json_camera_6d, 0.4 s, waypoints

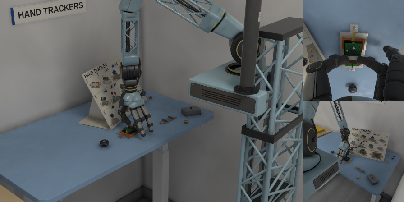R -93 116 2121, 2 93 36, 74 23 -63, 22, tips 0 -25 158, 30 95 176, 0 20 161, -30 102 174. Base. Camera 1791, 0 -93 -38
{"arm": {"position": [-0.093, 0.116, 2.121], "rotation": [0.673, -0.281, 0.684, 0.739, 0.226, -0.635], "gripper": 0.022, "thumb": [0.000, -0.025, 0.158], "index": [0.030, 0.095, 0.176], "middle": [0.000, 0.020, 0.161], "ring": [-0.030, 0.102, 0.174]}, "base": [0.000, 0.000, 0.000]}

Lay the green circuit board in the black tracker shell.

{"arm": {"position": [-0.092, 0.117, 2.121], "rotation": [0.673, -0.281, 0.684, 0.739, 0.225, -0.635], "gripper": 0.024, "thumb": [0.000, -0.026, 0.158], "index": [0.030, 0.094, 0.176], "middle": [0.000, 0.021, 0.161], "ring": [-0.030, 0.103, 0.174]}, "base": [0.000, 0.000, 0.000]}
